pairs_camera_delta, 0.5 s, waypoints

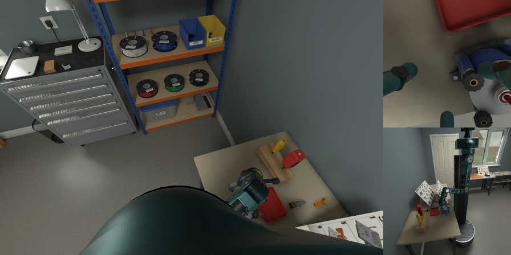R 226 269 742, 1 56 83, -50 72 -49, 81, tips 0 -48 152, 43 25 152, -41 24 153. Base. Camera 861, 0 -57 -82

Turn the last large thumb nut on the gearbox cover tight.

position x=-28 y=-26 z=+19 rotation rx=-0.1 ry=-0.1 rz=+0.2 grip=-2 thumb thumb_x=+0 thumb_y=+0 thumb_z=+0 index index_x=-4 index_y=-2 index_z=+0 middle middle_x=+0 middle_y=+0 middle_z=+0 | base forward=+0 left=+0 turn_left=+0.0
